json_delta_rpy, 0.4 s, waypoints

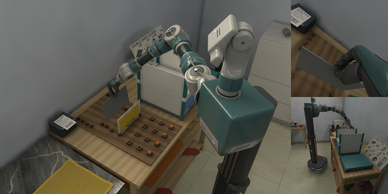R 307 -673 984, -2 3 -100, 59 -80 -4, 0, tips 15 39 123, 23 51 126, 7 51 125, -10 40 63, -20 38 54. Base. Camera 537 568 2010, -25 -73 -64, -95 32 0

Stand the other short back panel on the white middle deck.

{"arm": {"position": {"x": -1.0, "y": 1.2, "z": 168.9}, "rotation": {"roll": 0.2, "pitch": 0.0, "yaw": 0.1}, "thumb": {"thumb_x": 6.0, "thumb_y": 36.8, "thumb_z": -21.9}, "index": {"index_x": -5.4, "index_y": -21.5, "index_z": -11.0}, "middle": {"middle_x": -2.3, "middle_y": -17.0, "middle_z": -10.8}, "ring": {"ring_x": -0.1, "ring_y": 0.1, "ring_z": 0.6}, "little": {"little_x": 0.5, "little_y": 0.0, "little_z": -0.3}}, "base": {"forward": 0.1, "left": -0.1, "turn_left": 0.0}}
